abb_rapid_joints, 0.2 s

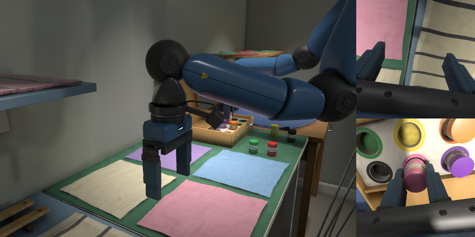R joints 9 29 58 0 -87 -9, 596 -299 85, 0 0 -100, 0 100 0, 33. L joints 39 13 97 0 -110 -39, 412 485 166, 0 0 -100, 0 100 0, 94. Torso joints 760. Base. Camera 146 886 426, 50 -82 -27, -85 -52 -1
T_ROB_R: MoveAbsJ [9.2,28.8,57.9,0.0,-86.5,-9.4], vmax, fine, tool0;
T_ROB_R: g_MoveTo 33.0;
T_ROB_L: MoveAbsJ [39.1,12.7,96.9,0.0,-109.6,-39.1], vmax, fine, tool0;
T_ROB_L: g_MoveTo 94.0;
Set_torso [760.1];
Set_base [0.0,0.0,0.0];

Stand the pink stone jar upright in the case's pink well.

T_ROB_R: MoveAbsJ [9.2,29.0,56.6,0.0,-85.4,-9.4], vmax, fine, tool0;
T_ROB_R: g_MoveTo 30.1;
Set_base [-0.1,0.0,0.0];
